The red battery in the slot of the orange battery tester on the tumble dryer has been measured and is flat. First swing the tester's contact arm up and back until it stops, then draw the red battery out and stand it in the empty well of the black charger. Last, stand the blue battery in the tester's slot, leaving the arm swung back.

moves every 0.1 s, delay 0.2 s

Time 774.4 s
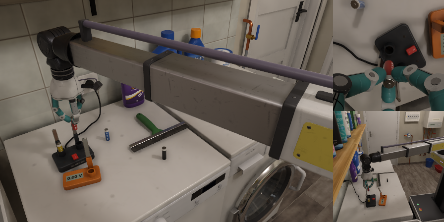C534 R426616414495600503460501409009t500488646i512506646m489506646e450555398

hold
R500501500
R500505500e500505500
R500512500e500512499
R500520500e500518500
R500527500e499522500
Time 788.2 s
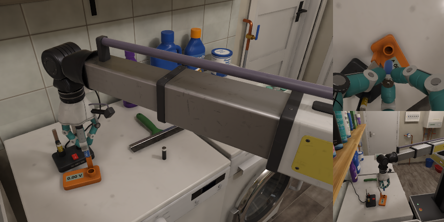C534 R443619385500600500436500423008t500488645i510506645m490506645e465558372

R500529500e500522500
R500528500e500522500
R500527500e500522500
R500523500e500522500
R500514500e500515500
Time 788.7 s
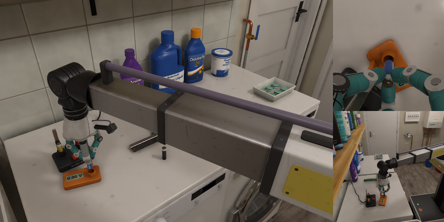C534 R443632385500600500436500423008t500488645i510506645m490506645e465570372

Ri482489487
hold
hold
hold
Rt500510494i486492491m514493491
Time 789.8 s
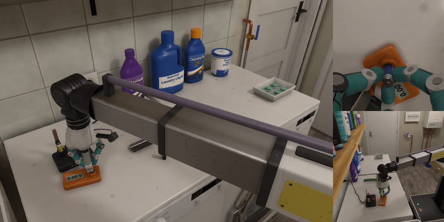C534 R443638385500600500436500423012t500486645i512507645m488506645e465576372

Rt500491500i507505500m492504500
Rt500488501i511507501m488506501
Rt500487501i513507501m487507501
Rt500488501i512507501m488507501
R500496500t500488501i511506501m489507501e500496500
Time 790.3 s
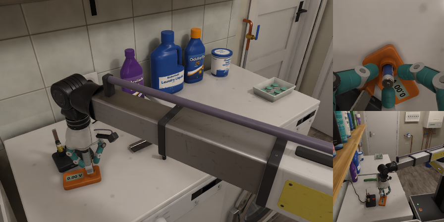C534 R443638385500600500436500423031t500475646i520512646m480511646e465576372

R500490500t500488500i511506500m489507500e500490500
R500482500t500488500i511506500m489506500e500483500
R500476500t500488500i511506500m489506500e500479500
R500471500t500489500i511506500m490506500e500477500
R500471500t500492500i508505500m492505500e500477500
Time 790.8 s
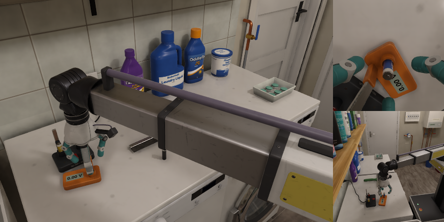C534 R443633385500600500436500423069t500457647i536521646m464521647e465572372

R500471500e500478500
R500471500e500478500
R500470500e500478500
R500471500e500478500
R500470500e500478500
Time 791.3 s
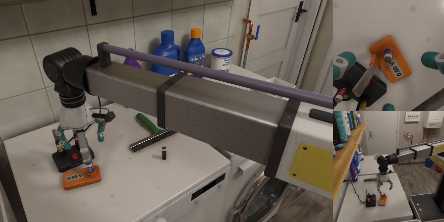C534 R443620385500600500436500423089t500447647i545526647m454526647e465560372

R500471500e500478500
R500472500e500478500
R500476500e500478500
R500483500e500483500
R500492500e500492500
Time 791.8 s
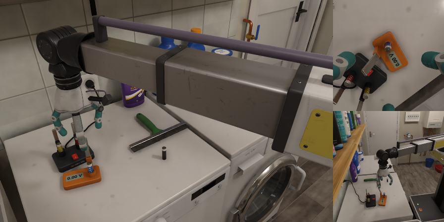C534 R443607385500600500436500423090t500447647i546526647m454526647e465547372

hold
hold
hold
hold
hold
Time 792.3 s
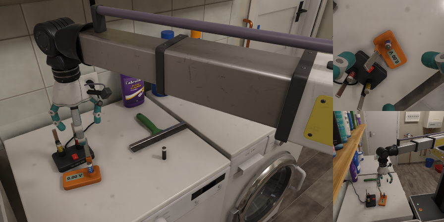C534 R443604385500600500436500423090t500447647i546526647m454526647e465543372

hold
hold
hold
hold
hold
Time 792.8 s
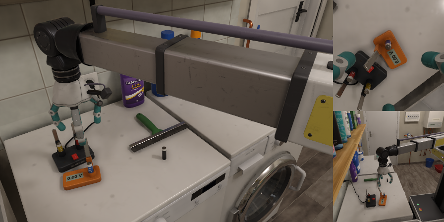C534 R443604385500600500436500423090t500447647i546526647m454526647e465543372

hold
hold
hold
hold
hold
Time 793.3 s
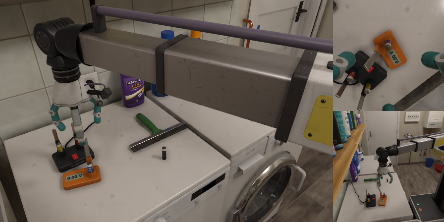C534 R443604385500600500436500423090t500447647i546526647m454526647e465543372

done
